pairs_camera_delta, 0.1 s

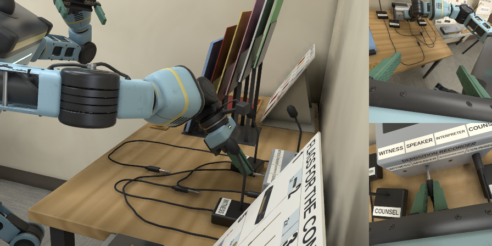R 146 109 884, 56 83 9, -31 30 -90, 12. L -297 -315 1102, 43 73 -52, -78 2 -62, 110. Camera 434, 6 -94 -33

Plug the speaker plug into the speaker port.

R: position x=+13 y=+2 z=-4 rotation rx=+0.0 ry=+0.0 rz=-0.1 grip=-12 | L: position x=+0 y=+0 z=+0
